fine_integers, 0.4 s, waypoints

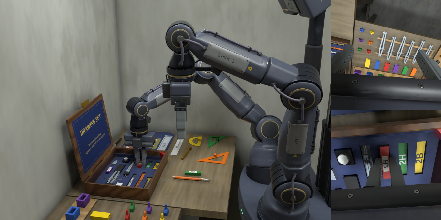R 552 -105 24, 0 0 -100, -99 14 0, 13. L 375 322 345, 0 0 -100, 0 100 0, 110. Base. Camera 341 1212 695, 8 -94 -33, -100 -8 -3
55237,-10528,2412,20522,-23703,2,1299,37490,32156,34462,0,-31396,16,11000,0,0,0

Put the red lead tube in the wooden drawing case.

55242,-10535,2434,20416,-23802,0,2800,37495,32177,34420,0,-31406,8,11000,18,-10,6
